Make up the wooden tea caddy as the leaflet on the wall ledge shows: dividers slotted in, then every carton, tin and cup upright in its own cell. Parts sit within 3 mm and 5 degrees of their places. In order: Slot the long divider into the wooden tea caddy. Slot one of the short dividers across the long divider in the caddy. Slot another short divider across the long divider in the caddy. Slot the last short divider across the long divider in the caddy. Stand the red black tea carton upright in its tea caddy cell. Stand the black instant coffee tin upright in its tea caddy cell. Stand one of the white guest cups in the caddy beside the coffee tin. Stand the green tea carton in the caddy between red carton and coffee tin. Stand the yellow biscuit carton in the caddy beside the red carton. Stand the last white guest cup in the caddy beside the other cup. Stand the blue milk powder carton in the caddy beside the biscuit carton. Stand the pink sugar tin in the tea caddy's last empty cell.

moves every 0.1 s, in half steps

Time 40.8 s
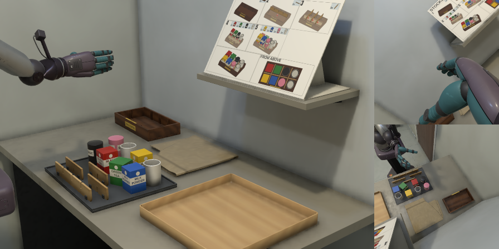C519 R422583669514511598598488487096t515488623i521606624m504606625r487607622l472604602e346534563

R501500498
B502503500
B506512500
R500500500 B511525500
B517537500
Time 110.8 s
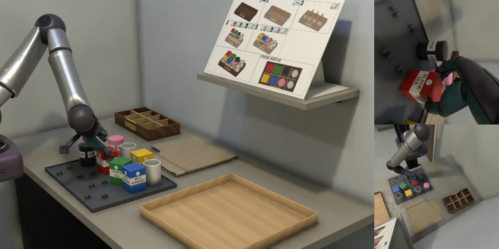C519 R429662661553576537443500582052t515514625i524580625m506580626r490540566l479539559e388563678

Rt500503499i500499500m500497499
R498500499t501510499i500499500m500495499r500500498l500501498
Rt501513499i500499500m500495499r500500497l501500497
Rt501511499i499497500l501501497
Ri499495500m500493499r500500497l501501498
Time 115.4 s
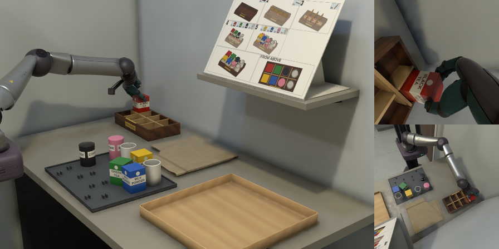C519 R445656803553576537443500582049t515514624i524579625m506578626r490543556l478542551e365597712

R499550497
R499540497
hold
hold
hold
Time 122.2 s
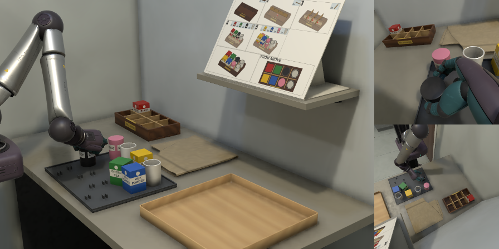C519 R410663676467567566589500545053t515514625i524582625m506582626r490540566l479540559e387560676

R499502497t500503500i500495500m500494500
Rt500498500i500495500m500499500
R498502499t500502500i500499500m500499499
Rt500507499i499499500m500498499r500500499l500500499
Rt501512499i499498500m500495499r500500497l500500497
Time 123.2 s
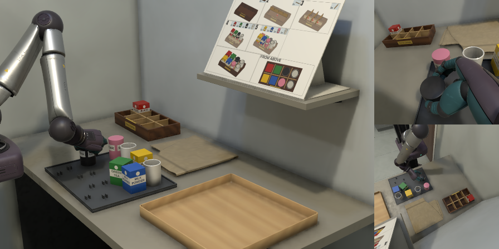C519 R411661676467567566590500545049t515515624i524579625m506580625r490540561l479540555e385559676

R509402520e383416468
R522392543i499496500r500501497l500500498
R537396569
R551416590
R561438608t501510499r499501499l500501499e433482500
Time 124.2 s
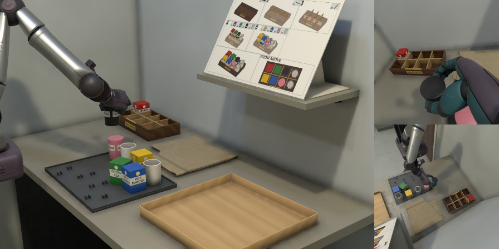C519 R430637711466567566589500545049t515515624i524579625m506580625r490542556l478542551e359548677

R571510626e522552566
R571510626e525556564
R571510626e530558557
R570510624500502500500e532560554
R571510622e537564550
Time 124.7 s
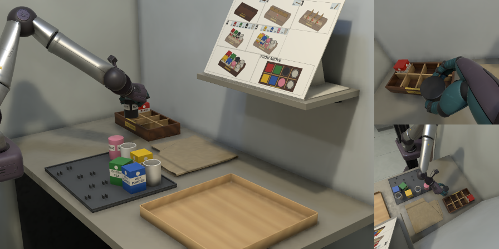C519 R444639737466568566589500545049t515515624i524579625m506580625r490542556l478542551e364559689

R571510622e541568548
R573510623e546574544
R571512622e549578541
R568512615
R559510600
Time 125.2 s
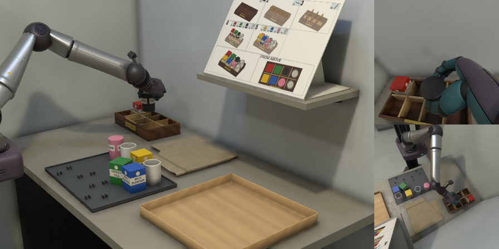C519 R459641763467568565589500545049t515515624i524579625m506580625r490542556l478542551e373573698

R546508577501500498500
R532506549
hold
hold
hold
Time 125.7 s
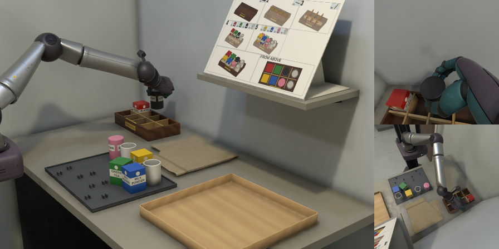C519 R465642774467568566589500545049t515515624i524579625m506580625r490542556l478542551e379581700

hold
hold
hold
R500522496
R500546496
R500570496
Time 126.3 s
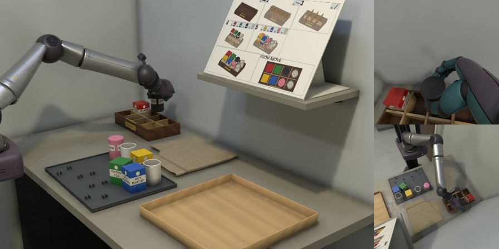C519 R465646774467568566589500545049t515515624i524579625m506580625r490542556l478542551e379582700

R499582497
R499578497
R499572497
R500554496e511534509
R500538496
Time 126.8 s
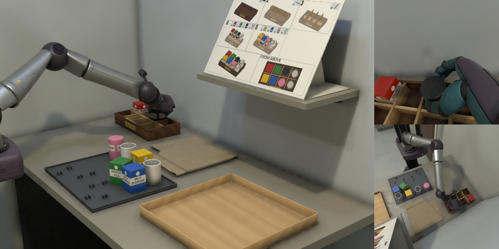C519 R466661774467568566589500545049t515515624i524579625m506580625r490542556l478542551e382589702

R499522497
hold
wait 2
R499502497t500505500i500498500m500497500
Rt499500500i499500500m499500500
Rt500498500i500502500m500502500
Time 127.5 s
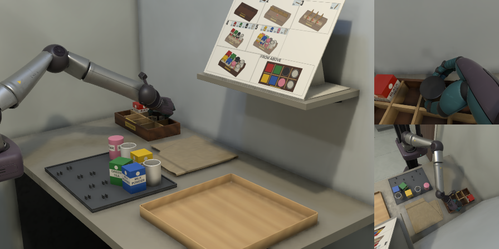C519 R466663774467568566589500545051t515514625i524580626m506580625r490542556l478542551e383591703

Rt500496500i500504500m500504500
Rt500494500i500506500m501506500r500499502l500499501
Ri500504500m500504500r500497503l501497503
Rr500499506l500499504
Rt500499500r500500504l500499503
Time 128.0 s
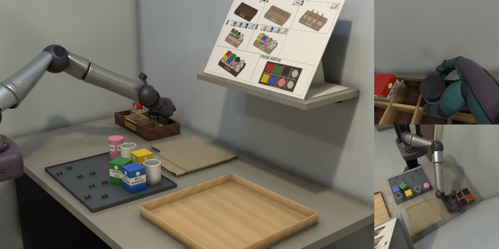C519 R465664774467568566589500545063t515508625i524585626m506586625r490540560l478540554e383592703

Rr500500503l500501504
Rr500500502
Rr500500502
Rr500500502l500500501
Rr500500502
Rr500500502l500499501
hold
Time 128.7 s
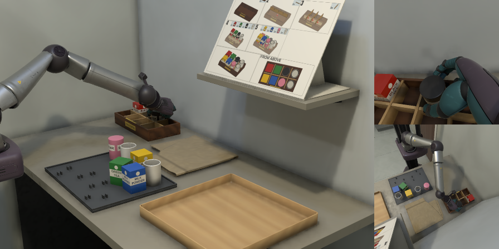C519 R465664774467568566589500545063t515508625i524585626m506586625r490540566l478540559e383592703

Rr500500501
Rl501500501
R499484497
R499460497l501499501
R497442493500508500500
R494442487500522500500
R488454471500536500500
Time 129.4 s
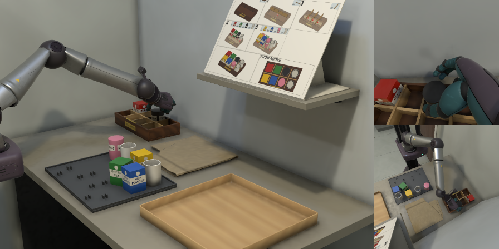C519 R465657773470568567591500541063t515508625i524585626m506586625r490540566l479539560e380587702

R481466452503544499500
R474474426501548498500e413440501
R467482400500550500500e407440497
R463486381500550500500e406446494
R459492364500548500500e410452492
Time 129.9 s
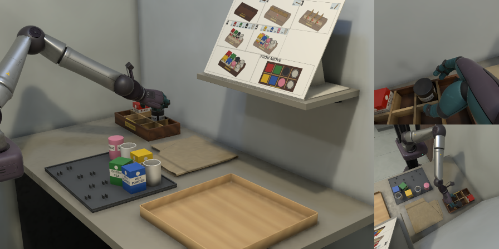C519 R461651759494567574600499509063t515508625i524585626m506586625r490540566l479539560e363574702

R458496359500546500500e414462493
R459500357500544500500e419474496
R458500361500544500500e421484497
R460502367500546500500e422492500
R461500372500548500500e421498501
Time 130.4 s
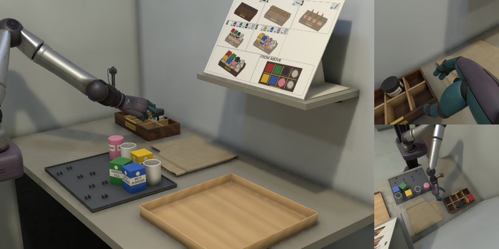C519 R454651731517567572597499477063t515508625i524585626m506586625r490540566l479539560e345568701

R462502374500550500500e420504503
R461502375500552500500e422510502
R461502375502552501500e425514502
R463500376502552501500
R463500376500552500500
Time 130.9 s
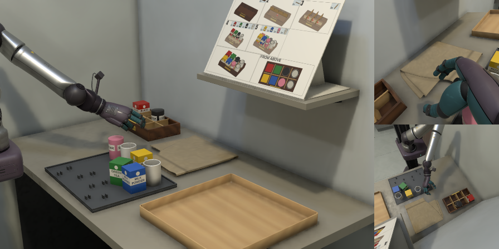C519 R447652705541567562583500444063t515508625i524585626m506586625r490540566l479539560e330570701

R462500378500552500500
R462502378500552500500
R464502382500550500500
R467502386500548500500
R470502400500542500500
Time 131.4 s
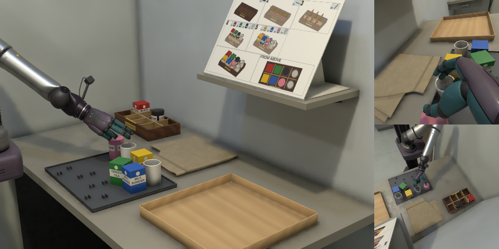C519 R440652680560567543558500419063t515508625i524585626m506586625r490540566l479539560e320572701

R475500420500534500500
R485500445500522500500
R492500471500512500500
hold
hold
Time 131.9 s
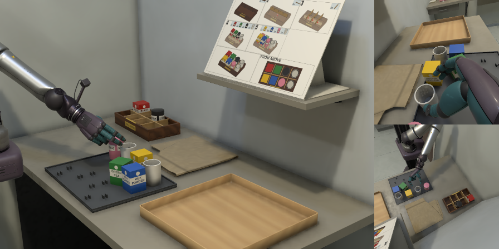C519 R437652669567567533545500411063t515508625i524585626m506586625r490540566l479539560e318573701

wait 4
R501500498
hold
hold
R514512504i500501500m500501500
R526526512
R537538517
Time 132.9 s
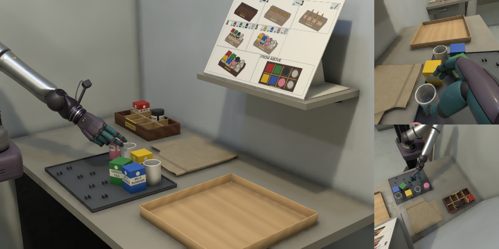C519 R439654670567567533544500410064t515508625i524586626m506586625r490540566l479539560e320575702

R539544518
R530544512
R521540509
R511528502
hold
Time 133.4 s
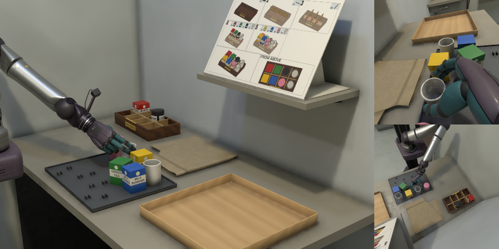C519 R445662673567567533544500410064t515508625i524586626m506586625r490540566l479539560e327583709

hold
hold
hold
R499500497t500510500i500490500m500489500
Rt500503500i500498500m500498500l500500499
R499502497t500502500i500497500m500497500l500501500
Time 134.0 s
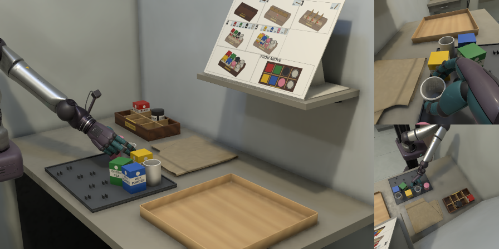C519 R445663673567567533544500410053t515513625i524581626m506580625r490540566l479539560e328584709

R501504498t500503500i500495500m500495500
Ri500495500m500495500
Rt500504500i500495500m500496500
Ri500499499m500499499
Rt500508499i499497499m500497499r500500498l500500498
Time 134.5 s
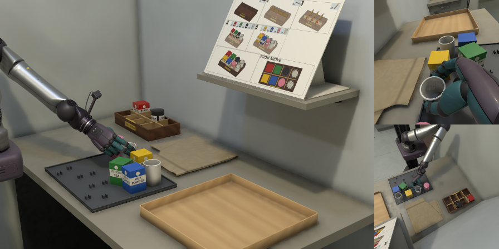C519 R445664673567567533544500410050t515513625i524578625m506578625r490540566l479540560e328585709

Rt500511498i499496499m500496499r500500497
Rr500500497l501500497
R499490497500498500500t500510499i500494500m500495499r500500497
R498474499500494500500r500500497l501500498
R506460516500486500500r500500497l500500498
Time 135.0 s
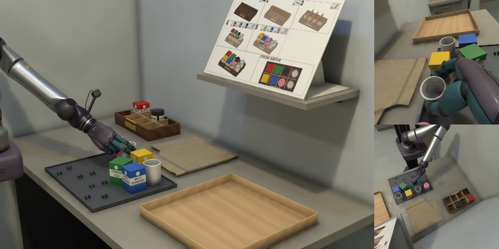C519 R445662673566567534546500411048t515515624i524578625m506578625r490540561l479540556e328583709

R518454545500474500500r500500497l500500498
R531454577500468500500
R539458601500468500500r500501497l500501498
R542464615500472500500
R544470624500476500500
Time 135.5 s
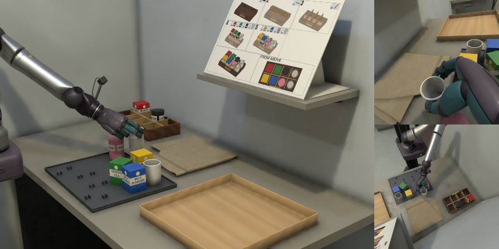C519 R451654692558568546563500422048t515515624i524578626m506578625r490541558l479541553e330573704

R545474626500478500500t502511499r499501499l500501498
R545476626501478498500
R545478626501476498500
R545478626500474500500r500502499
R546478627500472500500
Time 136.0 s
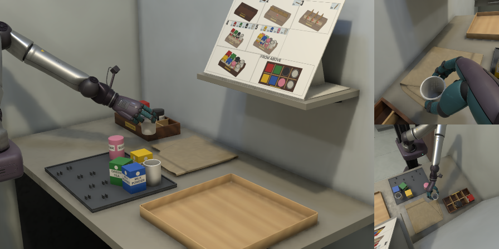C519 R460649719549568555575499434048t515515624i524578626m506578625r490542556l478542551e337571703

R546478627500470500500
R546478627502470501500
R545478626502470501500
R545478622502472501500e587488480
R544478616500472500500e590492479
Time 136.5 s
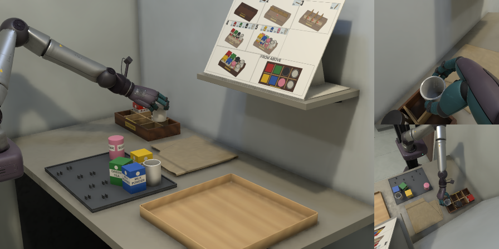C519 R469646745536568564587500450048t515515624i524578626m506578625r490543556l478542551e352568700

R538480600500476500500e582496479
R530482579501482498500e566500483
R518488550501488498500e545504489
R510492525e525504495
Re511502498
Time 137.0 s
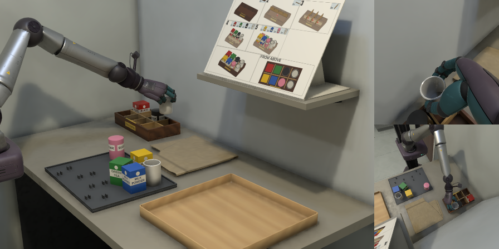C519 R474643759530568567592499460048t515515624i524578626m506578625r490543556l478542551e364568697

hold
hold
hold
R499520497
R499544497503500499500
R499570497
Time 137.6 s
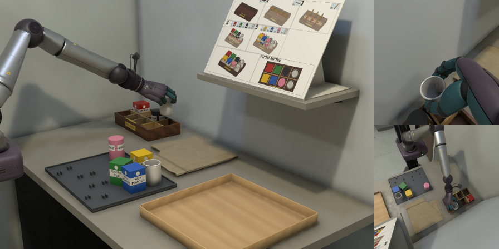C519 R474646759530568567592500460048t515515624i524578626m506578625r490543556l478542551e364570699

R500578496
R499576497
R500568496
R499552497
R499536497
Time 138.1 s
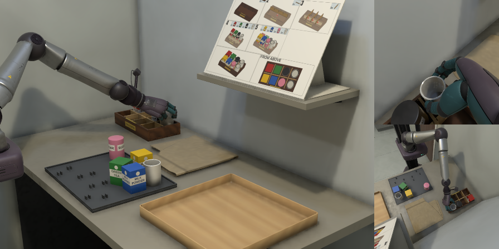C519 R474661759530567568592500460048t515515624i524578626m506578625r490543556l478542551e362582707

R499520497
hold
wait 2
R499502497t500508499i499496499m500496499
Rt500503500i500499500m500499500
R499502497t500499500i500501500m500501500
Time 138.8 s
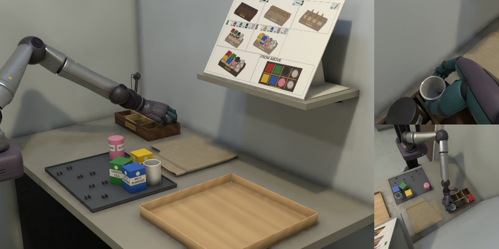C519 R474664759530567568592500460049t516514624i524578625m506578625r490543556l478542551e362585708

Rt500497500i500503500m500503500
Rt500495500i500505500m500505500
Rt499494500i500506500m500506500r500498503l500498504
Rt499496500r500498506l500499503
Rt500499500r500498506l501498506
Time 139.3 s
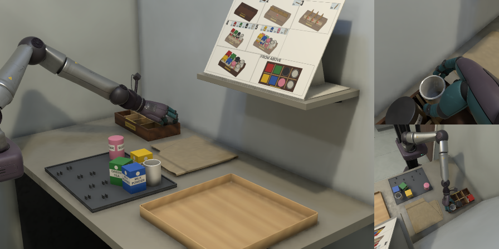C519 R474664759530567568592500460062t515508625i524585626m506584625r490541559l478540554e362585708

Rr500500502
Rr500500502l500500503
Rr500499503l500500502
R499496497
Rr500500502
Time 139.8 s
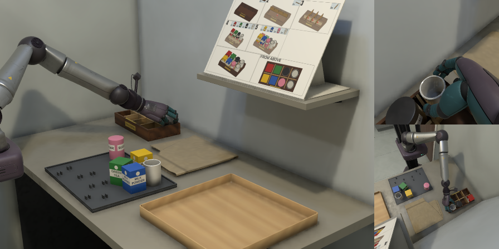C519 R474664759530567568592500460062t515508624i524585625m506585625r490540565l478539559e362585708

Rr500500501l500500501
hold
Rr500500501
hold
R499490497500502500500
R498474496500506500500
R495460492501514503500
R492452483498526506500
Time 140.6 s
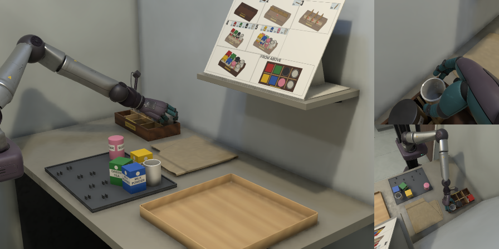C519 R474662759531567567591500458062t515508624i524585625m506585625r490540566l478539560e361583707

R486452467499538509500
R480456447496544509500
R472462422495546511500
R467466400495546511500
R462474385497546512500
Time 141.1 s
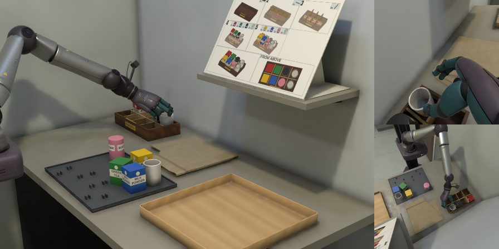C519 R471653747545571554574504433062t515508624i524586625m506585625r490540566l478539560e355574704

R458480373498542511500
R458486369496542509500
R458490366496540509500
R458494369496542509500
R458496369496544509500
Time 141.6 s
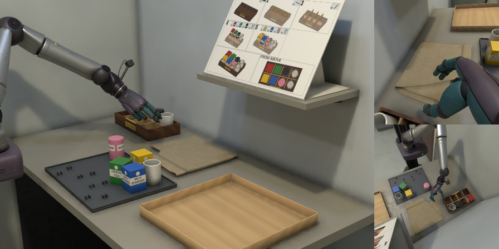C519 R463650721553575538551507414062t515508624i524586625m506585625r490540566l478539560e347566699

R459496371496546509500
R459496371495548511500
R462494371497548512500e500474478
R462496371497548512500e505476477
R462494371496548509500e509478479
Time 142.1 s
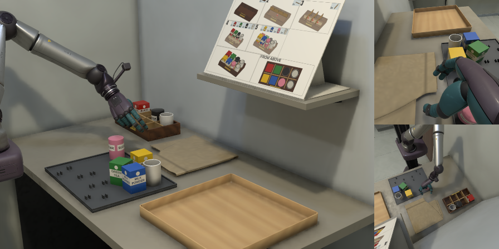C519 R455650694557580518520508402062t515508624i524586625m506585625r490540566l478539560e344561695

R461496372495548511500
R462496374495548511500
R462496374497548512500
R462496374497548512500
R461496372498548511500
